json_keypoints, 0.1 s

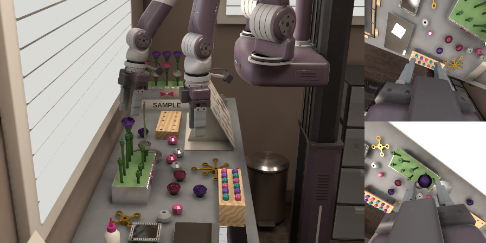R 489 134 239, 15 15 -98, 70 -71 0, 51. L 269 359 269, -1 -1 -100, 25 -97 1, 51. Base. Camera 249 1563 741, 5 -93 -35, -100 -5 0
{"right": {"points": [471.4, 116.2, 356.5, 464.4, 158.8, 239.1, 514.4, 108.5, 239.3]}, "left": {"points": [269.9, 360.1, 388.7, 278.1, 324.7, 268.9, 260.1, 393.6, 268.5]}, "base": [0.0, 0.0, 0.000]}

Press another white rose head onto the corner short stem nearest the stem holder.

{"right": {"points": [462.2, 92.9, 388.7, 453.3, 138.5, 271.3, 506.4, 80.2, 271.1]}, "left": {"points": [270.1, 360.1, 388.7, 278.3, 324.7, 268.9, 260.3, 393.6, 268.5]}}
